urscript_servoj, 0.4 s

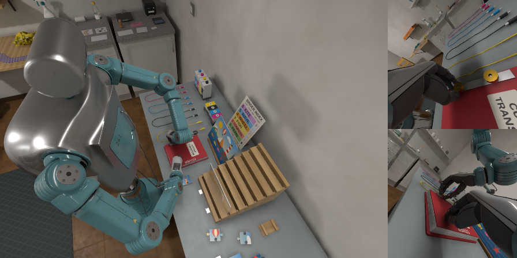R joints 45 28 -100 83 13 13 30, 325 35 36, 9 50 -86, 16 84 51, 0, tips 15 49 121, 24 51 126, 6 54 126. L joints 62 17 -106 83 78 -98 -156, 306 162 46, -1 1 -100, 64 -77 -1, 15, tips 13 -34 123, 24 -67 126, 6 -61 124. Torso joints 475. Base. Camera 362 -462 1020, 6 59 -80, 100 -8 1
servoj([0.7778, 0.4973, -1.7508, 1.4446, 0.2241, 0.2205, 0.5222]) # right
rq_move(255) # right
set_thumb([0.015, 0.049, 0.121]) # right
set_index([0.024, 0.051, 0.126]) # right
set_middle([0.006, 0.054, 0.126]) # right
servoj([1.0834, 0.3021, -1.8514, 1.4566, 1.3656, -1.7179, -2.7195]) # left
rq_move(216) # left
set_thumb([0.013, -0.034, 0.123]) # left
set_index([0.024, -0.067, 0.126]) # left
set_middle([0.006, -0.061, 0.124]) # left
set_torso([0.475])
set_base([0.000, 0.000, 0.0000])

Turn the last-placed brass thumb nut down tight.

servoj([0.7724, 0.4922, -1.7544, 1.4318, 0.2244, 0.2145, 0.5227]) # right
set_thumb([0.016, 0.047, 0.122]) # right
set_index([0.023, 0.047, 0.124]) # right
set_middle([0.006, 0.047, 0.123]) # right
servoj([0.9798, 0.4512, -1.6023, 1.3641, 1.5844, -1.5681, -2.2481]) # left
rq_move(187) # left
set_thumb([0.014, -0.026, 0.124]) # left
set_index([0.023, -0.071, 0.126]) # left
set_middle([0.006, -0.067, 0.124]) # left
set_base([0.000, 0.000, -0.0001])
